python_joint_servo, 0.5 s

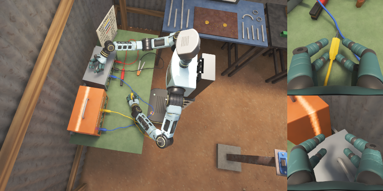R joints 53 5 -29 63 57 -59 56, 689 18 1039, 49 69 -53, 81 -58 0, 40, tips 19 -28 131, 19 28 131, -19 28 131, -19 -28 131. L joints -1 65 -39 119 90 -29 35, 370 135 844, 28 -74 -62, -93 -36 0, 27, tips 19 22 131, 19 -22 131, -19 -20 133, -19 8 127. Torso joints 738. Base. Camera 278 550 2204, 0 -31 -95, -99 -14 5
right.servo_j([0.929, 0.086, -0.508, 1.096, 0.997, -1.025, 0.985])
right.gripper.move(0.040)
right.move_thumb(0.019, -0.028, 0.131)
right.move_index(0.019, 0.028, 0.131)
right.move_middle(-0.019, 0.028, 0.131)
right.move_ring(-0.019, -0.028, 0.131)
left.servo_j([-0.026, 1.142, -0.673, 2.069, 1.568, -0.507, 0.616])
left.gripper.move(0.027)
left.move_thumb(0.019, 0.022, 0.131)
left.move_index(0.019, -0.022, 0.131)
left.move_middle(-0.019, -0.020, 0.133)
left.move_ring(-0.019, 0.008, 0.127)
torso.move(0.738)
base.move(0.000, 0.000, 0.000)

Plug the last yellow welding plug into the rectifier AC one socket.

left.servo_j([0.115, 1.033, -0.701, 2.215, 1.208, -0.661, 1.065])
left.move_thumb(0.019, 0.021, 0.131)
left.move_index(0.019, -0.021, 0.131)
left.move_middle(-0.019, -0.001, 0.126)
left.move_ring(-0.019, -0.006, 0.120)
